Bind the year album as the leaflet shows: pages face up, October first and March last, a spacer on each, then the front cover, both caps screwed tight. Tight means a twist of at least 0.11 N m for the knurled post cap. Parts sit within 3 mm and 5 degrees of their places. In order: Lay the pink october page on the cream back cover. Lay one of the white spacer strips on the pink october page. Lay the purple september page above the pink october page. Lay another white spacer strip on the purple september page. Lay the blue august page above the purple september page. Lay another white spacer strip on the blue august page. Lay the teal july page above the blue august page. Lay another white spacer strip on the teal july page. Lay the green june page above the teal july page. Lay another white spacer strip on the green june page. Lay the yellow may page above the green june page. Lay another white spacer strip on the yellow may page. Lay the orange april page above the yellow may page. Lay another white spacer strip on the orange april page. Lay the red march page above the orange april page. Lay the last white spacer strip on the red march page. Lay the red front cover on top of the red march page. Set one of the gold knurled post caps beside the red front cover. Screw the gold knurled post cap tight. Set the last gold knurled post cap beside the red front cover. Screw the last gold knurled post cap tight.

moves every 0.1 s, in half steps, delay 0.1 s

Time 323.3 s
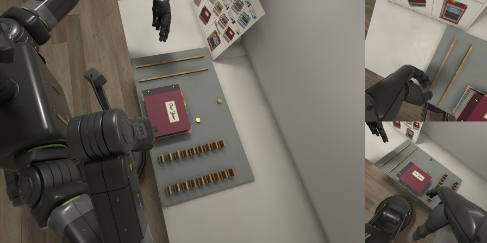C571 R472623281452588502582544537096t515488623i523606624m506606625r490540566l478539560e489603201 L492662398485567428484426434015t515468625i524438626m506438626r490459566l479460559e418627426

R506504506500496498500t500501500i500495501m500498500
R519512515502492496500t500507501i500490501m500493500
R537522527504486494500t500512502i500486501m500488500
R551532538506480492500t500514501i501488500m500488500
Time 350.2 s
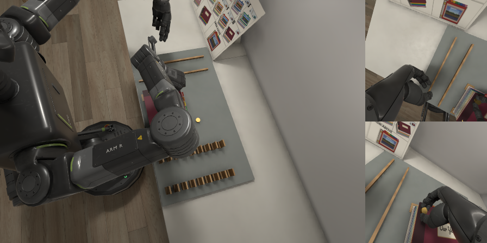C571 R506678350499600501598502482011t514532624i524557625m507558626r490542556l478542551e502605282 L492662398485567428484426435015t515468625i524438626m506438626r490459566l479460559e418627426

R496496498498586498500
R496496498498556498500
R496498498498524500500
R496498498500506500500
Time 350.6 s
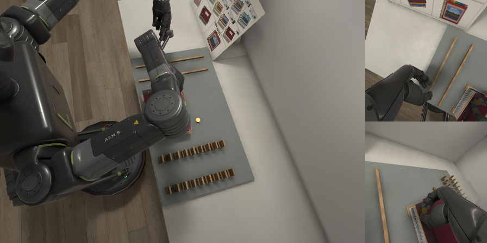C571 R506678350500600501582501442011t514532624i524557625m507558626r490542556l478542551e499608290 L492662398485567428484426435015t515468625i524438626m506438626r490459566l479460559e418627426

hold
hold
R496496498500496500500t501509497i499496499m499492496
R496496498500494500500t500503499i500499500m500497499
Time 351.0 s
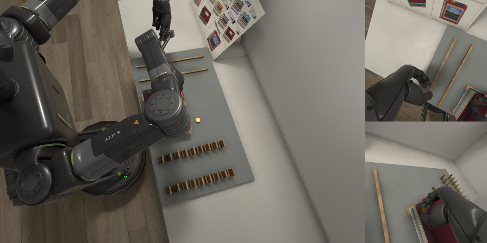C571 R506678350500600501582501443011t514532624i524558625m507558626r490542556l478542551e499608290 L492662398485567428484426435015t515468625i524438626m506438626r490459566l479460559e418627426

Rt500499500i500501500m500501500
R498498498498494500500t500499500m500501500
R498498498498478500500t500498500i500501499m500501499e502490492
R498498498500456500500t500497500i500502499m500502499
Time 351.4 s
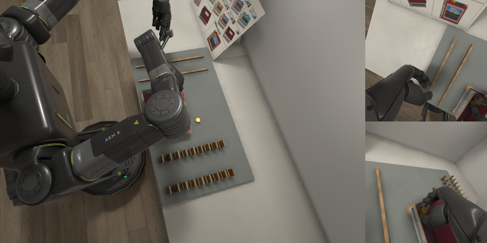C571 R505678350499600500586501449015t514530624i524560625m507560626r490542556l478542551e499607289 L492662398485567428484426435015t515468625i524438626m506438626r490459566l479460559e418627426

R500498498502426500500t500494500i500506500m500507500r500499501l500499501
R500496498500398500500i499508500m500510500r500497503e525478427
R500496498500386500500t500498500r500498506l501498505
R500498498500382500500i500502500m500502499l501499504e526492405
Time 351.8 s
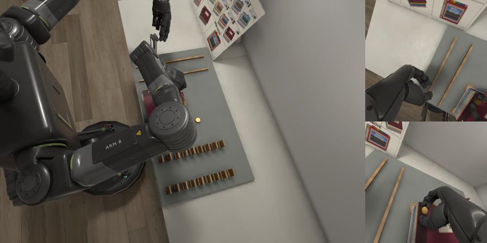C571 R505678350499600500599501510029t514525624i524568625m507569626r490540559l478540553e504603276 L492662398485567428484426435015t515468625i524438626m506438626r490459566l479460559e418627426

R500500496500382500500m500499500l501498504
R500496496502384500500t501501500r500500502l500499504e518506403
R500498496502396502500r500500502l500500504
R500498498502408502500r500500502l500500502e504494444
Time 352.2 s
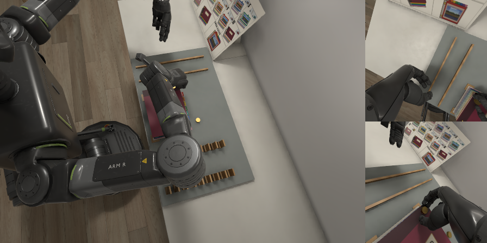C571 R505678350499600499562501579027t515526624i524568625m507568625r490540563l478539559e508604257 L492662398485567428484426435015t515468625i524438626m506438626r490459566l479460559e418627426

R500498498500418502500r500500502
R502496498502424500500r500500502
R502496500502432500500
R502498500502434500500e514558487
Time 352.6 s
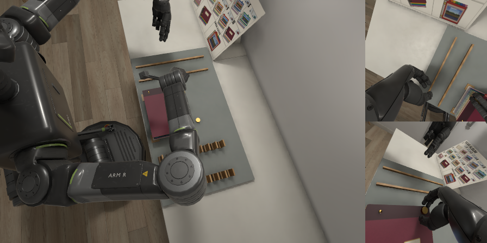C571 R505678350500600499513502599027t515526624i524568625m507568625r490540566l478539559e508606252 L492662398485567428484426435015t515468625i524438626m506438626r490459566l479460559e418627426

R500498498500428500500
R500500496500422500500
R498498498502418500500
R498498498500408500500
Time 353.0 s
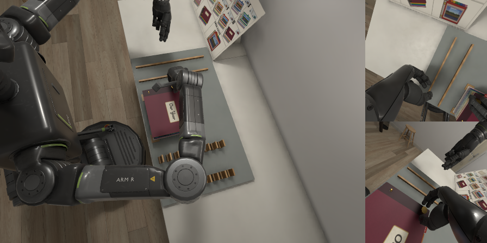C571 R506678350500600499461501592027t515526624i524568625m507568625r490540566l478539559e511620253 L492662398485567428484426435015t515468625i524438626m506438626r490459566l479460559e418627426

R498498498500394500500
R498500500500382500500e488534603
R498500500500380500500
R498498500500380500500e467502625
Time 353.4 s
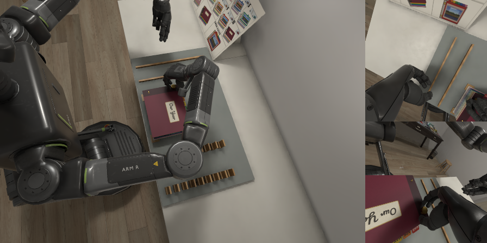C571 R506678350501600500407501538027t515526624i524568625m507568625r490540566l478539559e509628271 L492662398485567428484426435015t515468625i524438626m506438626r490459566l479460559e418627426

R498496498500382500500
R498496496498396498500
R498498496498420498500
R500498496498452496500
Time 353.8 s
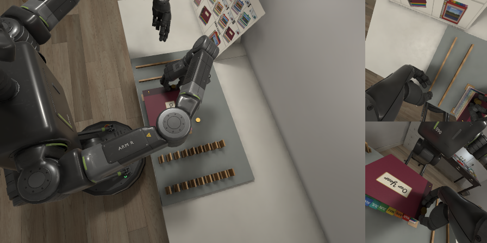C571 R505678350499600501405500468027t515526624i524568625m507568625r490540566l478539559e502627290 L492662398485567428484426435015t515468625i524438626m506438626r490459566l479460559e418627426

hold
hold
R500498496500498498500
hold
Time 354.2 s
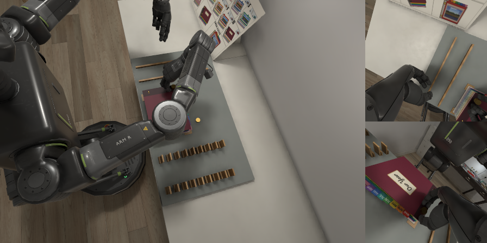C571 R505678350501600500409501460027t515526624i524568625m507568625r490540566l478539559e500627292 L492662398485567428484426435015t515468625i524438626m506438626r490459566l479460559e418627426

R498498498500500500500
hold
hold
R500498496500504500500t500503500i500497500m500496500
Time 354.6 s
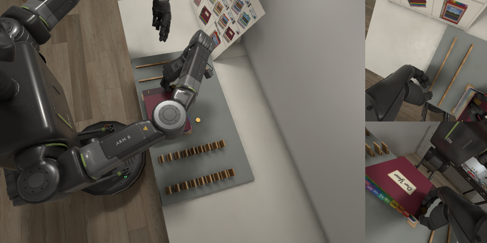C571 R505678350500600500409500459027t515526624i524568625m507568625r490540566l478539559e500627293 L492662398485567428484426435015t515468625i524438626m506438626r490459566l479460559e418627426

R500498496500506500500t500504500i500496500m500494500
Rt500504500i500496500m500494500
R500496498t500504500i500496500m500494500
Rt500503500i500496500m500494500
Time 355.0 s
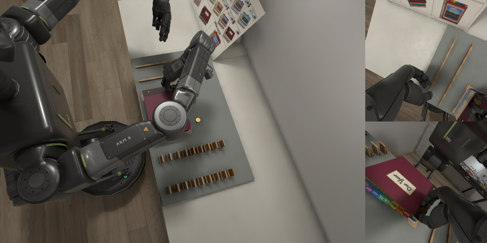C571 R506678350500600500408500462017t515530624i524563625m507562626r490540566l478539559e500627292 L492662398485567428484426435015t515468625i524438626m506438626r490459566l479460559e418627426

R500498498500504500500t500503500i500496500m500499499
R500498496500520500500t500499500i500495500e505496486
R500498496500544500500i500497500
R500498496502576500500t500505499i499499500m499495499
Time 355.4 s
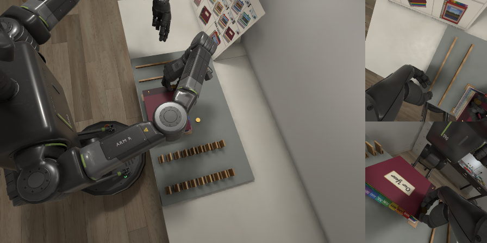C571 R506678350501600499403500476015t515530624i524559626m507562625r490540566l478539559e502627289 L492662398485567428484426435015t515468625i524438626m506438626r490459566l479460559e418627426

R500500496502602500500t501511497i498496498m499492498r500500497l501501498e542506402
R500498498502614500500t501515495i498494497m499491497
R500498498500618500500t501513496r500500497l501501497e530492385
R498498498502620500500r500500497
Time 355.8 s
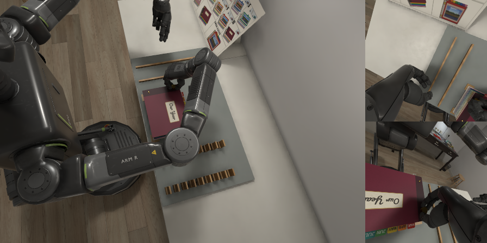C571 R506678350501600499413501549011t515534624i524559625m506559625r490540563l479540557e509627268 L492662398485567428484426435015t515468625i524438626m506438626r490459566l479460559e418627426

R498496498502618500500l500500498e512466399
R500496498504604500500r500500497l500500498e503446426
R500496498502590500500l500500498
R500496498502580500500r500501497l500501498e491428476
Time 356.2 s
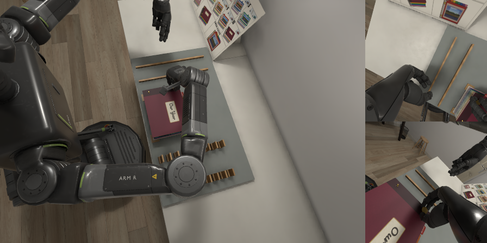C571 R506678350500600499469501595011t515533624i524559625m506559625r490540560l479540554e511617252 L492662398485567428484426435015t515468625i524438626m506438626r490459566l479460559e418627426

R498498498502572500500
R498496498502568500500t500512496r500501498l500501498
R498498498500566500500e487452515
R498498498500570502500e495484516
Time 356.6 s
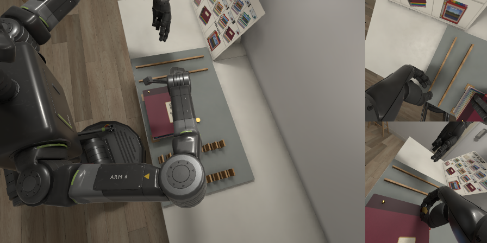C571 R506678350500600499517501599011t515533624i524559625m506559625r490541557l478541552e508604252 L492662398485567428484426435015t515468625i524438626m506438626r490459566l479460559e418627426

R498498498500576500500r500501499l500501499
R500498498500580500500
R500496498500590500500e492490554
R500496498500604500500r499502499
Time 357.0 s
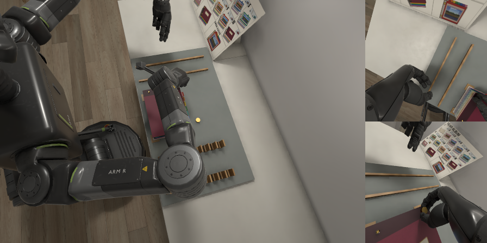C571 R506678350499600499566501575011t515533624i524559625m506559625r490542556l478542551e507603258 L492662398485567428484426435015t515468625i524438626m506438626r490459566l479460559e418627426

R500496498500616498500e482490595
R500498498500620498500
R500496498500618500500e470504603
R500498496500618500500
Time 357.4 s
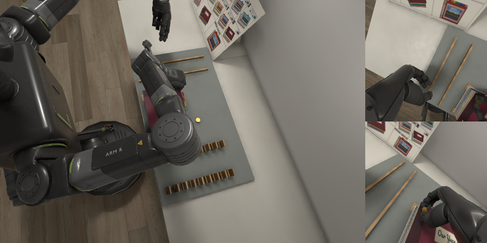C571 R506678350499600501600501503011t515533624i523559625m506559625r490543556l478542551e503603278 L492662398485567428484426435015t515468625i524438626m506438626r490459566l479460559e418627426

R498496496500608500500
R498496496498584500500e476520561
R498496496498554500500
R498496496
